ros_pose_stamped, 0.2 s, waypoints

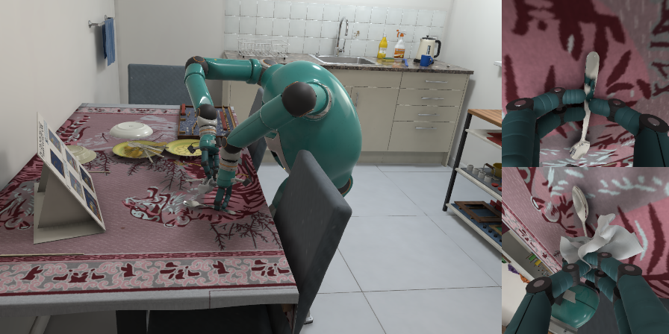R 435 239 95, 7 65 -76, -62 -57 -54, 0, tips 0 -4 145, 12 6 148, -12 2 147. L 419 308 6, 17 4 -98, 50 86 12, 2, tips 0 12 130, 12 -8 130, -12 -7 130. Base. Camera 744 1532 690, -30 -87 -38, -95 31 6
right_pose: {position: {x: 0.4347, y: 0.2387, z: 0.0947}, orientation: {x: -0.882, y: 0.321, z: 0.083, w: 0.336}}
right_gripper: {position: 0.0000}
right_thumb: {thumb_x: 0.0000, thumb_y: -0.0041, thumb_z: 0.1448}
right_index: {index_x: 0.0115, index_y: 0.0056, index_z: 0.1478}
right_middle: {middle_x: -0.0115, middle_y: 0.0019, middle_z: 0.1473}
left_pose: {position: {x: 0.4186, y: 0.3079, z: 0.0062}, orientation: {x: 0.261, y: 0.961, z: 0.044, w: 0.077}}
left_gripper: {position: 0.0025}
left_thumb: {thumb_x: 0.0000, thumb_y: 0.0124, thumb_z: 0.1305}
left_index: {index_x: 0.0115, index_y: -0.0076, index_z: 0.1304}
left_middle: {middle_x: -0.0115, middle_y: -0.0067, middle_z: 0.1299}
base: {forward: 0.0000, left: 0.0000, turn_left: 0.000}

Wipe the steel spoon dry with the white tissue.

right_pose: {position: {x: 0.4563, y: 0.2814, z: 0.0481}, orientation: {x: -0.876, y: 0.333, z: 0.076, w: 0.340}}
right_thumb: {thumb_x: 0.0000, thumb_y: 0.0206, thumb_z: 0.1290}
right_index: {index_x: 0.0115, index_y: -0.0175, index_z: 0.1351}
right_middle: {middle_x: -0.0115, middle_y: -0.0194, middle_z: 0.1348}
left_pose: {position: {x: 0.4187, y: 0.3078, z: 0.0064}, orientation: {x: 0.264, y: 0.960, z: 0.046, w: 0.075}}
left_gripper: {position: 0.0001}
left_thumb: {thumb_x: 0.0000, thumb_y: 0.0082, thumb_z: 0.1274}
left_index: {index_x: 0.0115, index_y: -0.0056, index_z: 0.1290}
left_middle: {middle_x: -0.0115, middle_y: -0.0043, middle_z: 0.1292}
base: {forward: -0.0008, left: 0.0002, turn_left: 0.000}
